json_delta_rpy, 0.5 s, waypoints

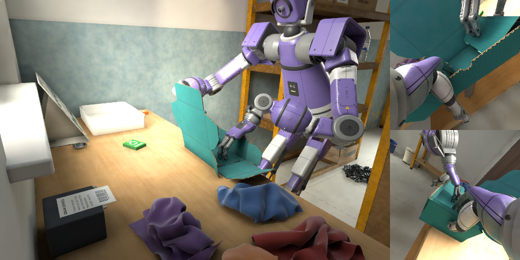R 486 -90 802, 2 29 -96, 3 96 29, 36, tips 15 23 124, 21 73 126, 3 75 127, -12 71 121. L 436 66 752, 4 0 -100, -99 10 -4, 96, tips 15 21 118, 21 -103 124, 4 -111 123, -13 -97 121. Base. Camera 1041 740 1155, -50 -80 -33, -85 53 2

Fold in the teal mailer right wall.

{"right": {"position": {"x": -0.3, "y": -0.7, "z": -37.8}, "rotation": {"roll": -14.5, "pitch": 1.0, "yaw": -0.5}, "grip": 0.31, "thumb": {"thumb_x": 0.2, "thumb_y": 8.2, "thumb_z": -1.7}, "index": {"index_x": 0.1, "index_y": -5.0, "index_z": -1.0}, "middle": {"middle_x": 0.6, "middle_y": -6.6, "middle_z": -2.5}, "ring": {"ring_x": 0.0, "ring_y": 1.3, "ring_z": -0.1}}, "left": {"position": {"x": -2.6, "y": 1.5, "z": -11.5}, "rotation": {"roll": 0.5, "pitch": 3.2, "yaw": 0.0}, "thumb": {"thumb_x": 0.0, "thumb_y": -5.1, "thumb_z": 3.0}, "index": {"index_x": 0.0, "index_y": -6.2, "index_z": -2.1}, "middle": {"middle_x": 0.0, "middle_y": 1.7, "middle_z": 1.0}, "ring": {"ring_x": 0.0, "ring_y": -13.0, "ring_z": -2.0}}}
